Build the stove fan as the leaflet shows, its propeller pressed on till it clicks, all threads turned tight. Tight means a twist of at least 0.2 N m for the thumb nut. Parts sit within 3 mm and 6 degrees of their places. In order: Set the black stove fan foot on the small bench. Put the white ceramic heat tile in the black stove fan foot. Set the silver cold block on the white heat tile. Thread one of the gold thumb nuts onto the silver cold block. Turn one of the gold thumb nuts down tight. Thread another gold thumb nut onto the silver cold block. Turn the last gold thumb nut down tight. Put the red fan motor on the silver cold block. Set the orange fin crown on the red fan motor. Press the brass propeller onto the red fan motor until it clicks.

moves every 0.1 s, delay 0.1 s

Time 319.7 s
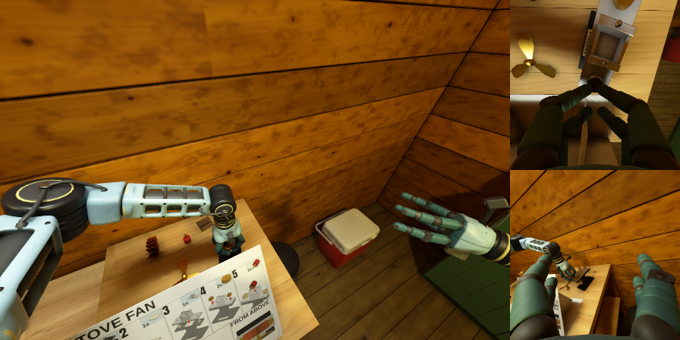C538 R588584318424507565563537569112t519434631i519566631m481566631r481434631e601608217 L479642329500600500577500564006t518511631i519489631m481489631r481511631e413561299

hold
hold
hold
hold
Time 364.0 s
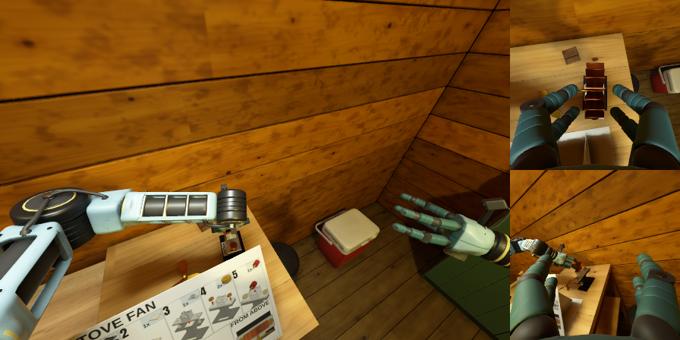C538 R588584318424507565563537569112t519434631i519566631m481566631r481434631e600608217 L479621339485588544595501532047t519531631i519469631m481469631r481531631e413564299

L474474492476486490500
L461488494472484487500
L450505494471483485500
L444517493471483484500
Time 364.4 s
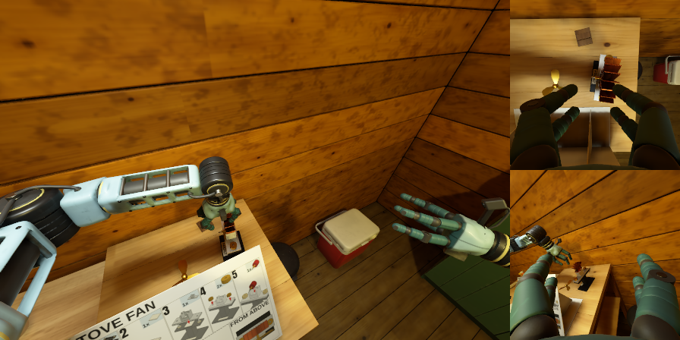C538 R588584318424507565563537569112t519434631i519566631m481566631r481434631e600608217 L466617336494599510587500549047t519531631i519469631m481469631r481531631e404563294

L442529490473483483500
L443537488474483482500
L445545486476484481500
L448550484478484481500
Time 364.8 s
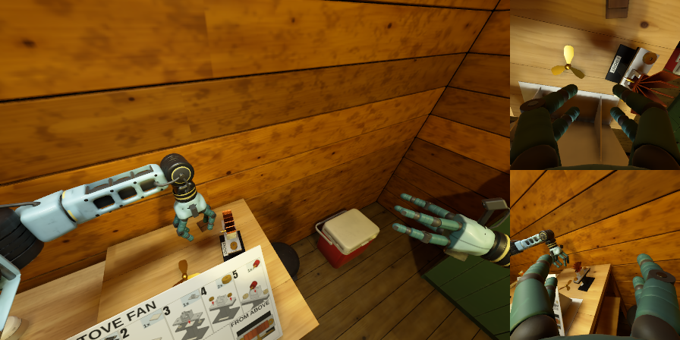C538 R588584318424507565563537569112t519434631i519566631m481566631r481434631e601608217 L451627332513598484578500563047t519531631i519469631m481469631r481531631e393567284

L452554481480484481500
L456558479481485480500
L463559478482485480500
L472559478484486480500
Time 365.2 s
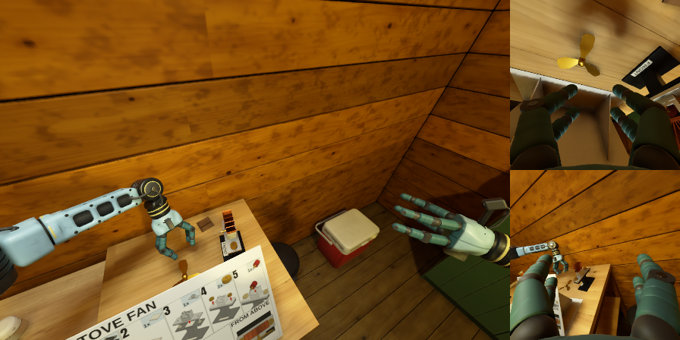C538 R588584318424507565563537569112t519434631i519566631m481566631r481434631e601608217 L436646326539586466565500576047t519531631i519469631m481469631r481531631e389574276

L484551481487487482500
L493540485490490486500
L499524491494494491500
L500512495
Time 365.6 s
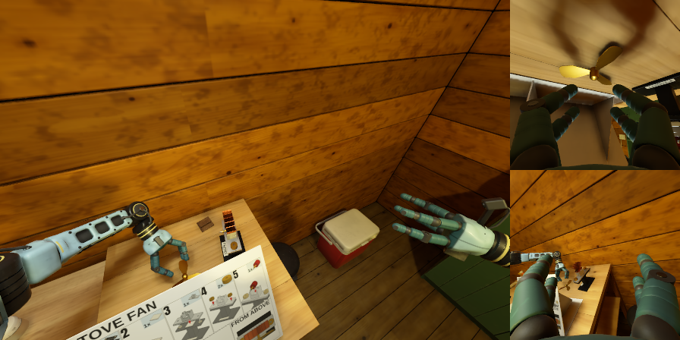C538 R588584318424507565563537569112t519434631i519566631m481566631r481434631e601608217 L433660320558572461555500583047t519531631i519469631m481469631r481531631e392583275

hold
hold
hold
L506505496t500495500i500504500m500505500r500495500
L511511494
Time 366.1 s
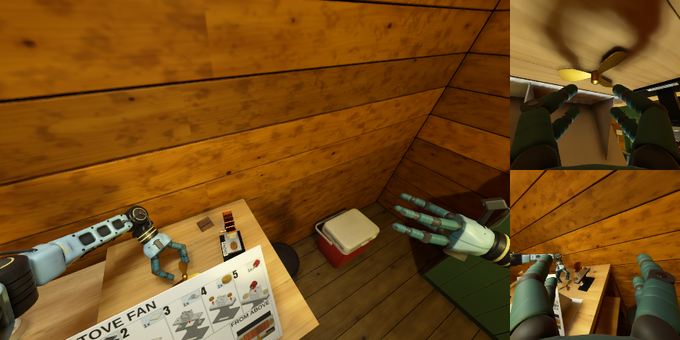C538 R588584318424507565563537569112t519434631i519566631m481566631r481434631e601608217 L433661320559571461555500584047t519531631i519469631m481469631r481531631e392583276

L515516491500499500500t500495500
L515517490t500495500i500504500m500505500r500495500e504505501
L513514491i500504500
L509510493i500504500
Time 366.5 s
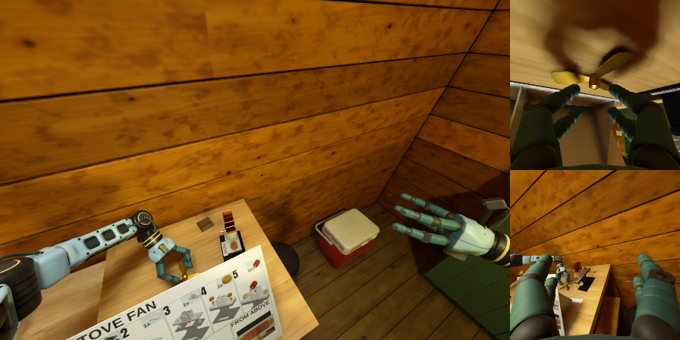C538 R588584318424507565563537569112t519434631i519566631m481566631r481434631e601608217 L437667317559571462554500584036t519525631i519473631m481475631r481525631e394585276

L505505496t500497499i500505499m500505499r500495499
Lt500490497i500514496m500514496r500486496
Lt500500501i500501500m500500501r500500501
Lt500503501i500498501m500497501r500503501
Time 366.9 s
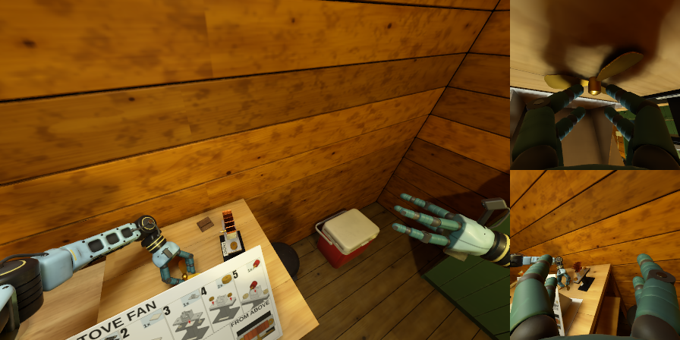C538 R588584318424507565563537569112t519434631i519566631m481566631r481434631e601608217 L439669316559571462554500584020t519518629i519482629m481483629r481517629e394586276

hold
hold
Lt500492500i500505501m500507500r500493500
Lt500498500i500502500m500503500r500497500
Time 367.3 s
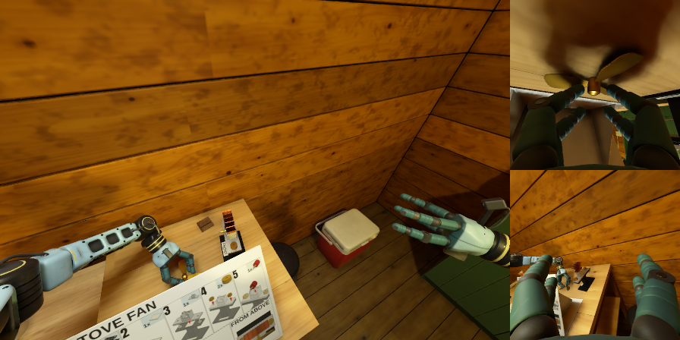C538 R588584318424507565563537569112t519434631i519566631m481566631r481434631e601608217 L439669316559571462554500584029t519523631i519478630m481478631r481522631e394586276

Lt500492497i500512496m500513496r500487496
Lt500485494i500523490m500523490r500477490
Lt500481492i500528487m500527487r500473487
Li500522490m500520490r500480490
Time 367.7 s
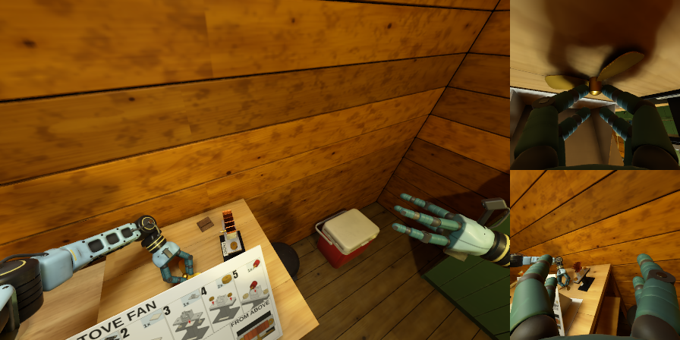C538 R588584318424507565563537569112t519434631i519566631m481566631r481434631e601608217 L439669316559571462554500584012t519515629i519487628m481494626r481506626e394586276

Li500523489
Lt500485494
hold
hold
L500499499
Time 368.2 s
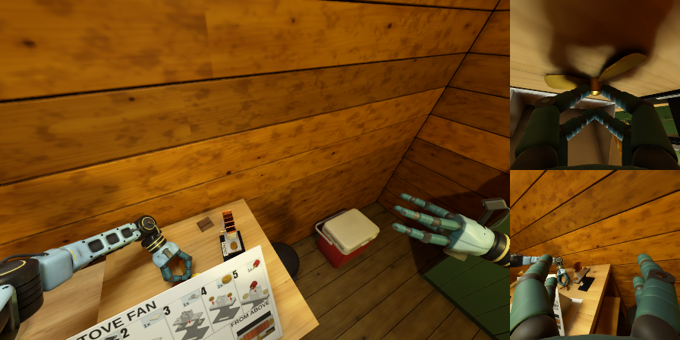C538 R588584318424507565563537569112t519434631i519566631m481566631r481434631e601608217 L439669316559571462554500584011t519514629i519487629m481495626r481505626e394586276

L500498499
L500495499
L500491499
L500487499
L500484499
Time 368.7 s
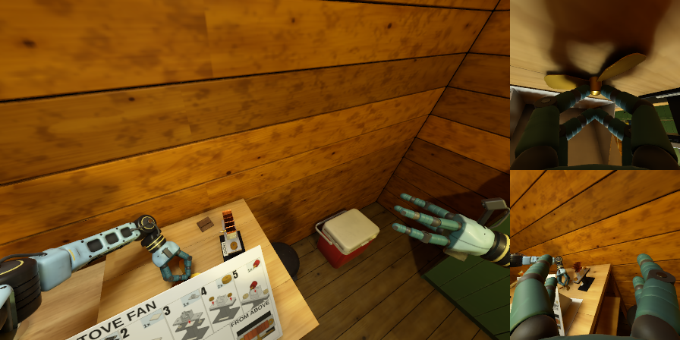C538 R588584318424507565563537569112t519434631i519566631m481566631r481434631e601608217 L439667316559571462554500584011t519514629i519487629m481495626r481505626e393585275

L500484499
L500487499
L500491499
hold
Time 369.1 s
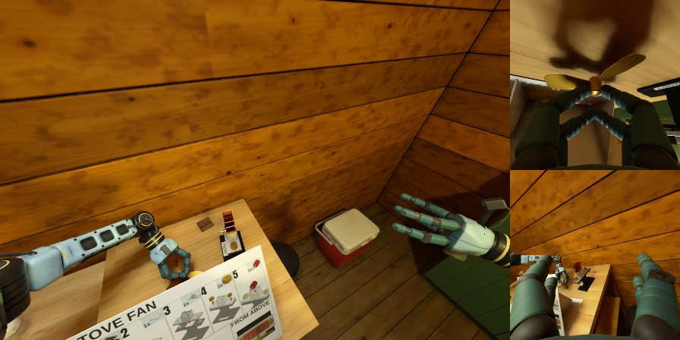C538 R588584318424507565563537569112t519434631i519566631m481566631r481434631e601608217 L439662316559571462554500584011t519514629i519487629m481495626r481505626e391582274

hold
hold
hold
R493499504494499504500t500512500i500488500m500488500r500512500 L500495500505505497500
R485500511488498509500 L500491500510510493500
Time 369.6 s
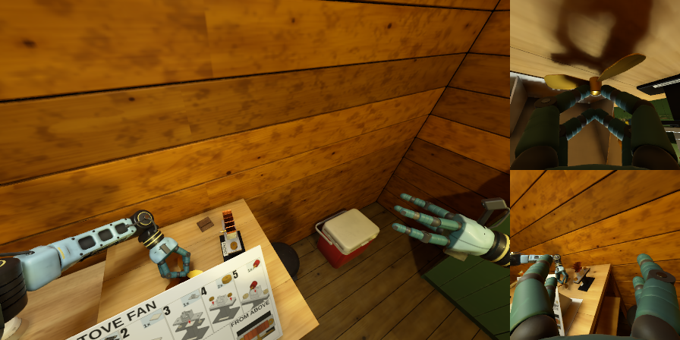C538 R588584318424507565563537569112t519434631i519565631m481565631r481435631e601608217 L439661316559571462554500584011t519514629i519487629m481495626r481505626e390582274

R471511522482498514500t500511500i500489500m500489500r500511500 L501486503517515488500
R459524530480498516500t500510499i500490499m500490499r500510499 L502484505521519485500
R450536533479498516500t500511500i500490500m500490500r500510500 L504484508524521483500
R446542533479498515500t500511500i500489500m500489500r500511500 L504485509525522483500
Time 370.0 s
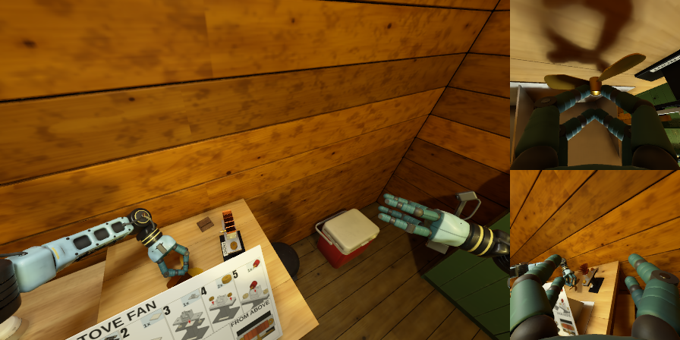C538 R578589326421508561553558561084t519450631i519551631m481551631r481449631e602608223 L440657318562570465566477571011t519514629i519487629m481495626r481505626e389581273

R445547530479498514500t500512500i500489500m500489500r500511500 L506486511526522484500
R445549527480498514500t500511500i500489500m500489500r500511500 L506487511527522484500
R445551524481498513500t500512500i500489500m500489500r500511500 L507488512528521485500
R445552521481498513500t500512500i500489500m500489500r500511500 L508489513528521485500
